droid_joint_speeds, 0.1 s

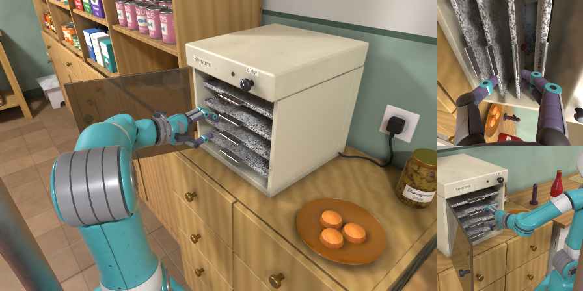R joints -56 -15 129 -106 74 93, 392 132 1027, 95 -18 -26, 25 -11 96, 34, tips 0 -26 122, 10 22 123, -10 22 123. Torso joints 358. Camera -60 -335 1400, 60 58 -55, 68 -73 -3

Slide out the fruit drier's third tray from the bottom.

[0.03, 0.00, 0.04, -0.12, -0.03, 0.02, 0.75, 0.000, -0.109, 0.030, 0.000, 0.110, 0.020, 0.000, 0.110, 0.020, 0.000]
